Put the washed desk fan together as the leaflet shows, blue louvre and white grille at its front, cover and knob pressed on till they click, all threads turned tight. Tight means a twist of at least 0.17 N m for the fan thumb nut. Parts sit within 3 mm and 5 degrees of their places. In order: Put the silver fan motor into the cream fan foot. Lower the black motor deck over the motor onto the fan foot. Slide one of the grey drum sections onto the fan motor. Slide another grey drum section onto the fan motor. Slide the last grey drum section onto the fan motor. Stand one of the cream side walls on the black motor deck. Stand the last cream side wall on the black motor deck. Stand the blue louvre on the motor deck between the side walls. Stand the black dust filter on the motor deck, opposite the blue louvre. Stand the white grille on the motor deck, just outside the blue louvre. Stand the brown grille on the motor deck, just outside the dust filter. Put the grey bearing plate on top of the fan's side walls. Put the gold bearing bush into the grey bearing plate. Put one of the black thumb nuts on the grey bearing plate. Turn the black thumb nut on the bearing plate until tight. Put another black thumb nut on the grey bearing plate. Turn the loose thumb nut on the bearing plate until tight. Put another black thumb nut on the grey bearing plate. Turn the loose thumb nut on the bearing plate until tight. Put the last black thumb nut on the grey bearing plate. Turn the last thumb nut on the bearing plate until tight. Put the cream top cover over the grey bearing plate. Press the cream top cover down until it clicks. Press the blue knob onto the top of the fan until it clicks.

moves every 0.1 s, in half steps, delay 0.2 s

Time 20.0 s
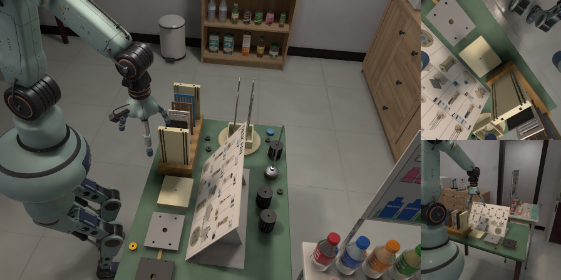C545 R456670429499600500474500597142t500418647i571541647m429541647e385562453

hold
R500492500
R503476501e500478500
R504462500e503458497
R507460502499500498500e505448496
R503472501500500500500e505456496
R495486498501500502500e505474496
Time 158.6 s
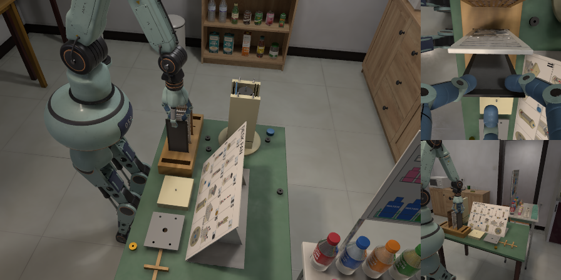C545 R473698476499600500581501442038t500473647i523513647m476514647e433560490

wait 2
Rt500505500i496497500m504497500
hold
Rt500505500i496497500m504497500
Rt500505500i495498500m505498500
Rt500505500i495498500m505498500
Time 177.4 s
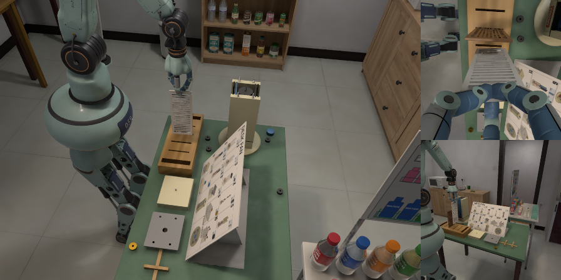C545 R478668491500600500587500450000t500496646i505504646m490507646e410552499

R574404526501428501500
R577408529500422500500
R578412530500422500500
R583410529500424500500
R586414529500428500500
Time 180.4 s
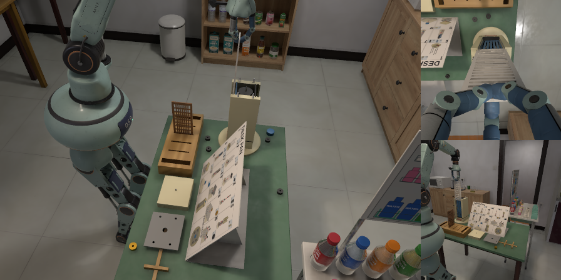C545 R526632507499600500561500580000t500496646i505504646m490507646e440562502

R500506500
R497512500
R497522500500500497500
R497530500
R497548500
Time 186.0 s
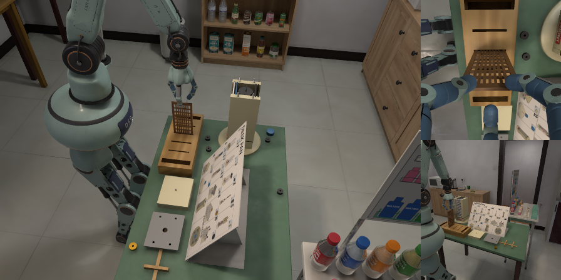C545 R476696502500600500580500440038t500473646i524513647m477513647e431558501

R500508500500498500500
hold
R500500500
hold
Rt500505500i496498500m505498500
hold
Rt500505500i496498500m505497500
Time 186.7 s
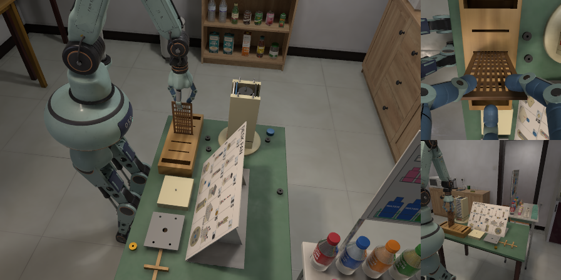C545 R476698502500600500580500440038t500473646i524513647m477513647e433559501

Rt500505500i496498500m505497500
Rt500505500i496498500m504497500
Rt500505500i496498500m505497500
Rt500505500i496497500m505497500
Rt500505500i496497500m505497500
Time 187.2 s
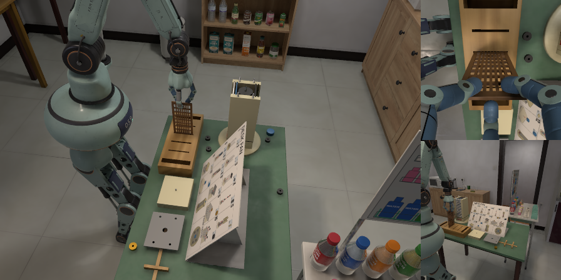C545 R476698502500600500580500440022t500482647i518510647m484509647e433559501

Rt500505500i496497500m505497500
Rt500505500i495498500m505497500
Rt500505500i495498500m505497500
Rt500505500i495498500m501499499
Rt500506500i495497500
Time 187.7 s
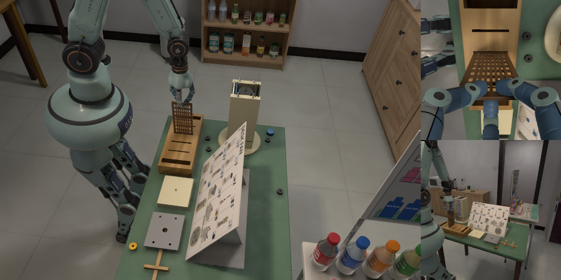C545 R476698502500600500580500440009t500488647i512507647m490506648e433559501

Rt500507499i500500499
Rt500512493i486492491m518489490
Rt500521485i474485479m531482477
Rt500527478i467481469m538477465
hold
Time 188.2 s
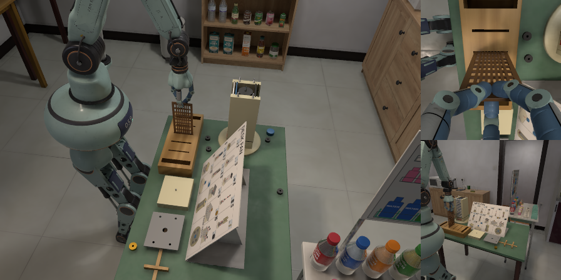C545 R476698502500600500580500440003t500493647i508504646m489508648e433559501

hold
R500490500t500526480
R500478500
R500464500
R500448500
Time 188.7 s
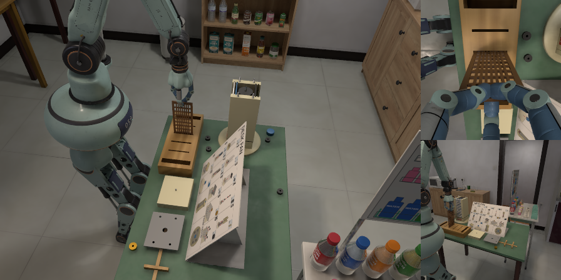C545 R476696502500600500580500440000t500494646i505502644m491506647e431558501

R500426500
R500412500
R499422501
R500442500t500527480i469484471m536477465
R501470499500500503500
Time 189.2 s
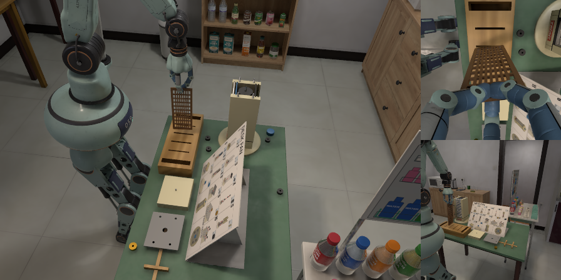C545 R476677502501600500580499440000t500494646i506501644m492507647e413553500

hold
hold
hold
hold
B504495500
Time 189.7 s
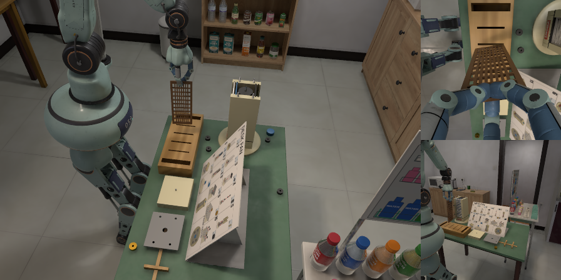C545 R476673502499600500580500440000t500494646i506501644m492507647e411552500

B511487499
B518479499
B520477499
B517480499
B510489499
